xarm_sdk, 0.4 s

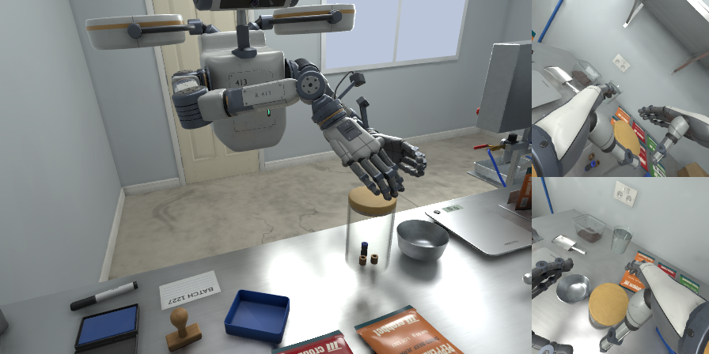R 539 130 226, -6 32 -95, 98 17 -1, 96, tips 15 -29 113, 21 122 114, 4 123 115, -13 123 111, -28 117 93. L 486 201 230, 70 -70 -11, -71 -70 -8, 96, tips 15 23 116, 21 -119 116, 4 -120 116, -13 -123 111, -28 -116 93. Camera 1068 -239 526, -88 24 -42, 29 96 -6
right.set_servo_cartesian([539.3, 129.8, 225.9, -179.5, -18.8, 99.8])
right.set_gripper_position(850)
right.move_thumb(15.1, -29.0, 113.3)
right.move_index(21.0, 122.1, 113.9)
right.move_middle(3.8, 122.8, 115.1)
right.move_ring(-12.6, 123.2, 111.2)
right.move_little(-28.0, 116.5, 92.7)
left.set_servo_cartesian([486.3, 201.2, 229.7, -144.8, -82.4, -80.5])
left.set_gripper_position(850)
left.move_thumb(15.4, 23.2, 116.1)
left.move_index(21.0, -119.3, 115.6)
left.move_middle(3.9, -120.2, 116.1)
left.move_ring(-12.6, -122.7, 111.3)
left.move_little(-27.8, -115.8, 93.4)

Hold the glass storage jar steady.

right.set_servo_cartesian([539.0, 132.8, 216.2, -179.5, -18.8, 99.8])
right.move_thumb(15.0, -29.2, 113.7)
right.move_index(20.9, 121.7, 114.0)
right.move_middle(3.9, 123.0, 115.0)
right.move_ring(-12.7, 123.2, 111.2)
right.move_little(-28.5, 119.0, 89.8)
left.set_servo_cartesian([499.2, 180.1, 157.1, -141.8, -82.7, -84.4])
left.move_thumb(15.3, 27.8, 113.5)
left.move_index(20.9, -121.7, 114.4)
left.move_middle(3.9, -121.7, 115.7)
left.move_ring(-12.7, -122.6, 111.4)
left.move_little(-28.3, -118.3, 90.5)
